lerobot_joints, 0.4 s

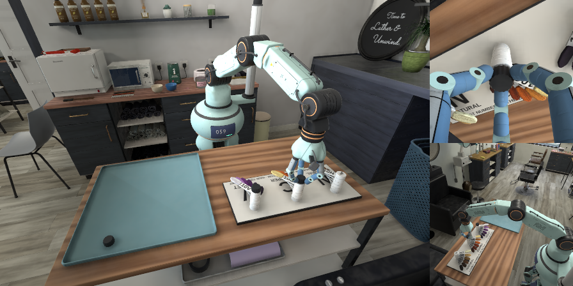R joints -10 55 51 -1 69 156, 657 115 111, 0 0 -100, -83 -56 0, 23, tips 0 -19 146, 17 10 146, -17 9 146. Torso joints 309. Base. Camera 1086 -251 567, -83 16 -53, 22 98 -3
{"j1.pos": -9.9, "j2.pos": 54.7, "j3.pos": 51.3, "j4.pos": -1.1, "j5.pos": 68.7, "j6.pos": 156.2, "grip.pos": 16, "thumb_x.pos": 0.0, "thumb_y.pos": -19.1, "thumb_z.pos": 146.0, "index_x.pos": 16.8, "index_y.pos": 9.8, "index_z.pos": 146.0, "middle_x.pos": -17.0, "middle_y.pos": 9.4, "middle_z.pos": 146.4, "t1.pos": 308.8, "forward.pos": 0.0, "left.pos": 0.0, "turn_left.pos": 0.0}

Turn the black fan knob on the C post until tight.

{"j1.pos": -9.9, "j2.pos": 54.7, "j3.pos": 51.2, "j4.pos": -1.1, "j5.pos": 68.8, "j6.pos": 167.3, "grip.pos": 5, "thumb_x.pos": 0.0, "thumb_y.pos": -11.1, "thumb_z.pos": 142.5, "index_x.pos": 5.3, "index_y.pos": 5.3, "index_z.pos": 140.5, "middle_x.pos": -6.0, "middle_y.pos": 1.4, "middle_z.pos": 140.9, "t1.pos": 308.8, "forward.pos": 0.0, "left.pos": -0.1, "turn_left.pos": 0.0}
